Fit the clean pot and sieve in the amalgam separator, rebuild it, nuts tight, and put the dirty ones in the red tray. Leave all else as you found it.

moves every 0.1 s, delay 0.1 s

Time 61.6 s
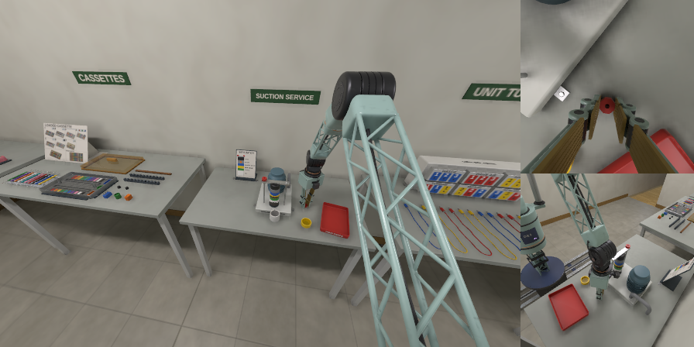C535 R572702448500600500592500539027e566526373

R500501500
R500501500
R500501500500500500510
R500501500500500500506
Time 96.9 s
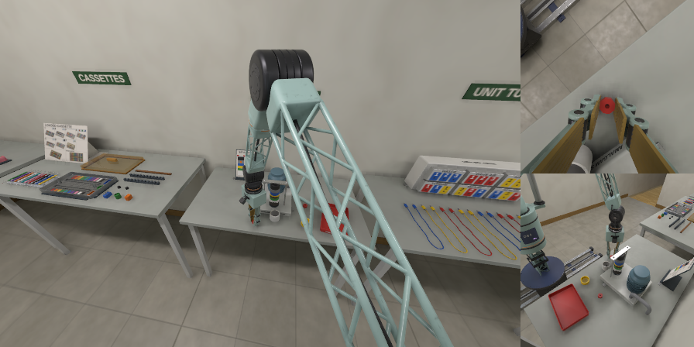C535 R491702416500600500444500583027e510515360

hold
hold
hold
R500500500
R500494500500501500515
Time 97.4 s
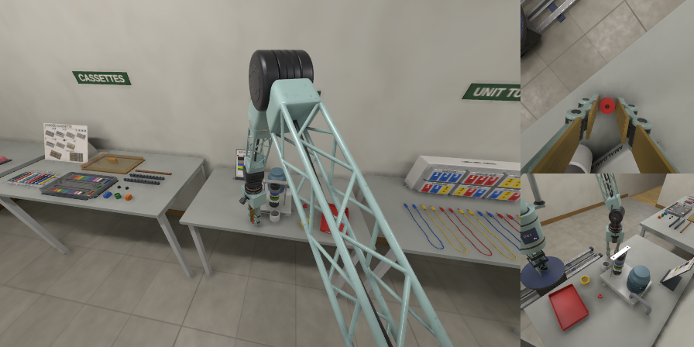C535 R491702416500600500444500583033e510515360

R500482500500502500500
R503466502500505500500
R507454506500509500500
R512448509499513500500
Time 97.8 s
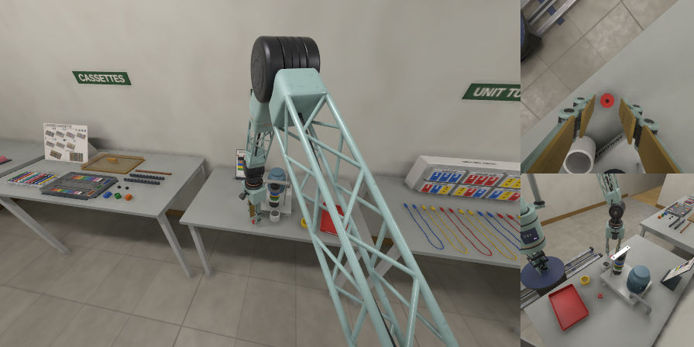C535 R492692417500600501448499586048e511510357

R515445507499515500500
R517445507499517500500
R518446508499518499500
R520448513499519499500
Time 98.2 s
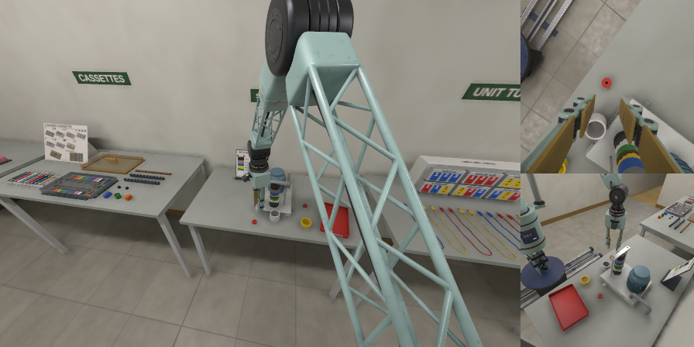C535 R498669420499600501469499595048e519496347

R522450519499519499500
R525455525499518500497
R528463532499517500500
R530472537499516499500
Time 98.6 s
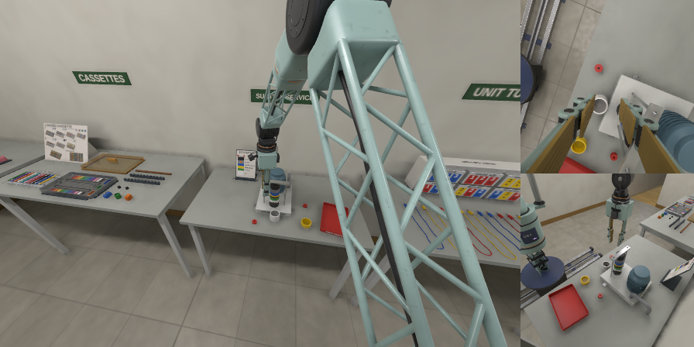C535 R506651427500600501493499600048e527487341

R531481541500515499500
R527493538500511499500
R520502529500507499500
R511505517501504499500
